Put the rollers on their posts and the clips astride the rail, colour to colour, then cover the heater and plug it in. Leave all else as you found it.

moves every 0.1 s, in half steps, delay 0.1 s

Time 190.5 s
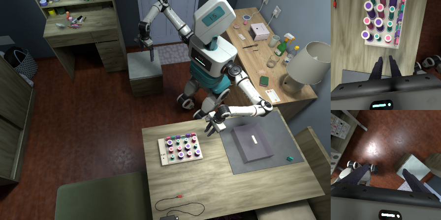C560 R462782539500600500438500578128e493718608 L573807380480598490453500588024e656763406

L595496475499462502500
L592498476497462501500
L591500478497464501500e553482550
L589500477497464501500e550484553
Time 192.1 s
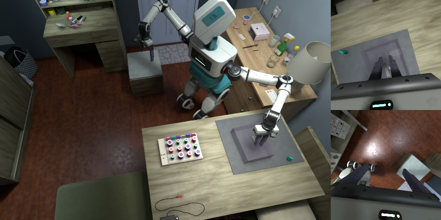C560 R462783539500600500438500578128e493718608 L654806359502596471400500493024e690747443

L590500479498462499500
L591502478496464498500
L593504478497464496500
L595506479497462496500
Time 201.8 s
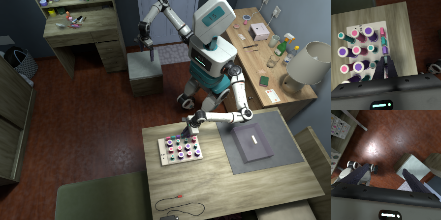C560 R462782539500600500438500578128e493718608 L530823384466594494482500598011e626775399

hold
hold
hold
hold
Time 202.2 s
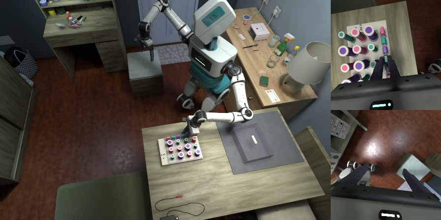C560 R462782539500600500438500578128e493718608 L531822384466594494482500598019e626775399

hold
hold
L500480500
L501458498500498500500
L512440495500492500500
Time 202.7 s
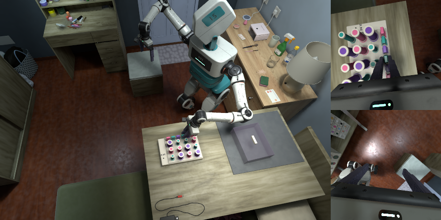C560 R462782539500600500438500578128e493718608 L531821384467594494482500598019e626774398

L529434490500484500521
L559440480500476500500
L585454472500468500500
L595470470500464500500
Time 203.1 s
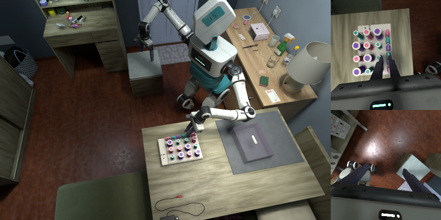C560 R462783539500600500438500578128e493718608 L538807381467594490471500596019e630769398

L596482471500464500500
L595488475500464500500
L595490479500464500500
L592494480500464500500
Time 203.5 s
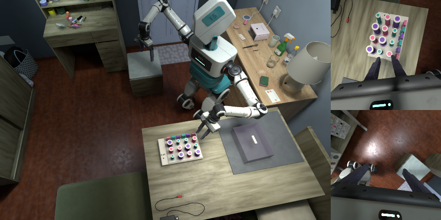C560 R462783539500600500438500578128e493718608 L559802375471594481446500584040e648765402

L591496482500464500500
L589498486500464500500
L588500487500464500500
L589500490500464500500
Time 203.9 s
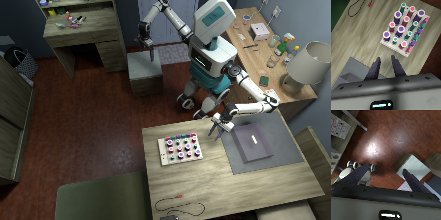C560 R462783539500600500438500578128e493718608 L580801371476593473424500565040e664759411

L590500493501464498500
L589500495499464497500e550482549
L591502495498464499500e544486551
L592502498500464500500e543484554
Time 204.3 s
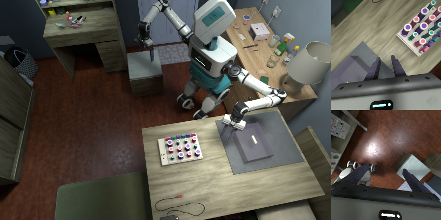C560 R462782539500600500438500578128e493718608 L600801369485593467409500542040e676754422

L593502501500464500500
L596502504500464500500
L599504506500462500500
L602508510498462499500
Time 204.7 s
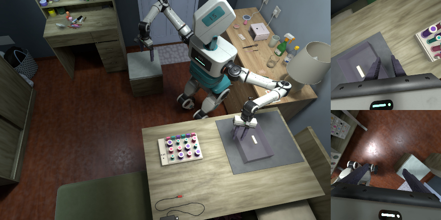C560 R462783539500600500438500578128e493718608 L621801369494593464401500515040e686750435

L603512512499466497500
L599516512501468498500e525492563
L587522513500472500500e518502553
L559530511500482500500
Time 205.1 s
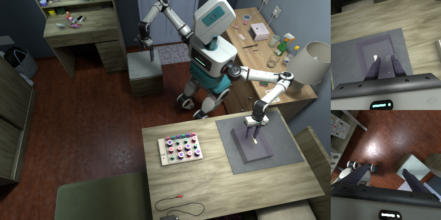C560 R462782539500600500438500578128e493718608 L643804371505593463401500487040e692746450

L530530506501490498500
L513518502
hold
hold
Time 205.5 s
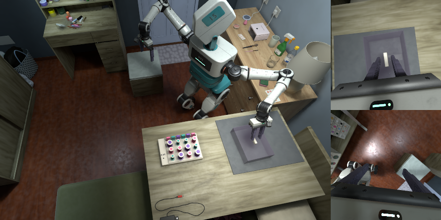C560 R462783539500600500438500578128e493718608 L652810372508593464403500478040e694747455

hold
hold
hold
L499514502500498500500
L499530502
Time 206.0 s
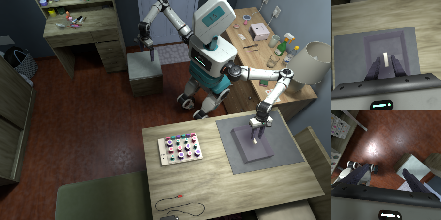C560 R462783539500600500438500578128e493718608 L652810372509593464403500478040e694747455

L499536502
L500532500499500502468
L500520500
L500510500
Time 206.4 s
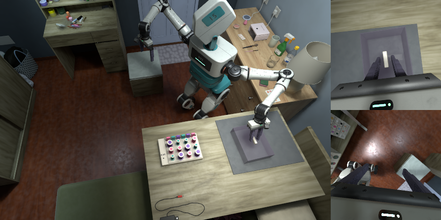C560 R462783539500600500438500578128e493718608 L652817373508593464403500477040e694747455

hold
hold
hold
hold
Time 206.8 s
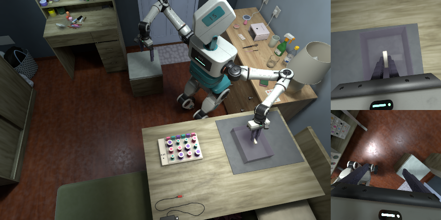C560 R462782539500600500438500578128e493718608 L652818373508593464403500477016e694747455

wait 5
L498500499
hold
hold
hold
L498480499500502500500
L496456500500506500500
L487432498498514499500e501502503
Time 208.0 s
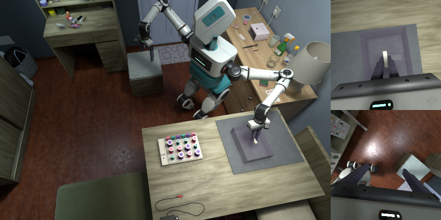C560 R462782539500600500438500578128e493718608 L651815373508593464402500478016e694747455

L476416495498522499500e500504496
L460418491500526500500
L445428489500528500500
L430440484498530499500
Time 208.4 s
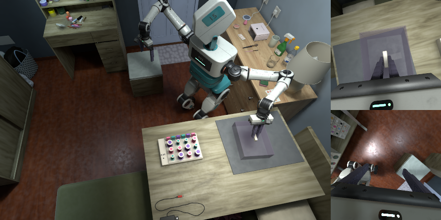C560 R462783539500600500438500578128e493718608 L645798371502593463400500496016e693747453

L419452483498530499500
L415464483499532502500
L412472484499532502500e470516434
L411478486497532501500e464522431
